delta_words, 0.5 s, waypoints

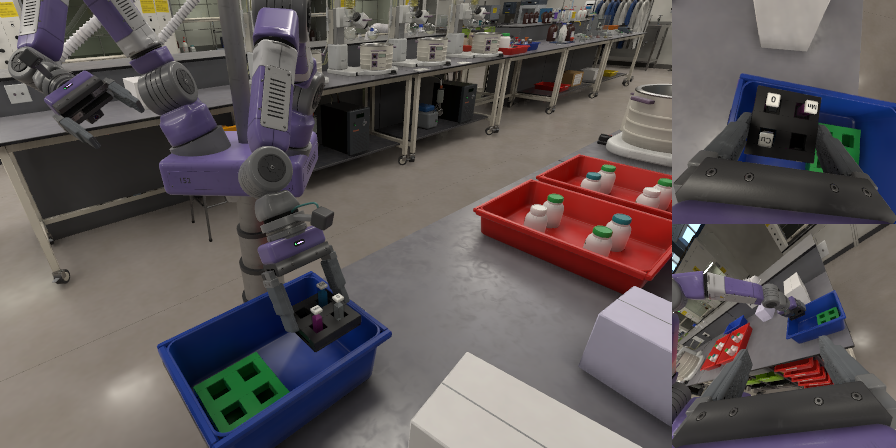R -411 174 718, 81 34 -47, -58 43 -69, 94. L -41 410 466, 33 86 -40, -78 0 -63, 87. Camera 547, -1 49 87, 100 3 0

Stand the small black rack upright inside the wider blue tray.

R right 0 L left 8 away 1 tipaway 0 close 10
